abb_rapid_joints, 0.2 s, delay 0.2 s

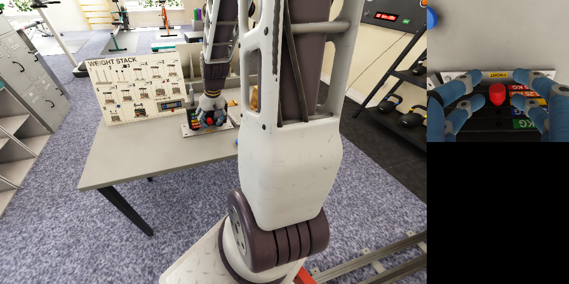R joints 27 17 129 1 24 -93, 708 -203 899, 18 -8 -98, 42 91 0, 36, tips 18 -26 147, 18 26 147, -18 25 147, -18 -25 146. Torso joints 356. Base. Head -41 46. Camera 292 138 1329, 53 -45 -72, -65 -76 0
MoveAbsJ [26.7,16.6,128.5,1.1,23.8,-93.1], vmax, fine, tool0;
g_MoveTo 36.4;
Set_thumb [18.5,-26.2,146.7];
Set_index [18.4,26.2,146.5];
Set_middle [-18.4,25.0,146.6];
Set_ring [-18.4,-25.5,146.5];
Set_torso [356.1];
Set_base [0.0,0.0,0.0];
Set_head [-40.5,46.1];

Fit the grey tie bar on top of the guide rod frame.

MoveAbsJ [32.0,12.3,125.3,2.5,33.3,-100.8], vmax, fine, tool0;
g_MoveTo 62.2;
Set_thumb [18.5,-40.2,146.8];
Set_index [18.4,40.6,146.6];
Set_middle [-18.4,40.5,146.7];
Set_ring [-18.4,-40.5,146.6];
Set_base [0.0,-0.1,0.0];
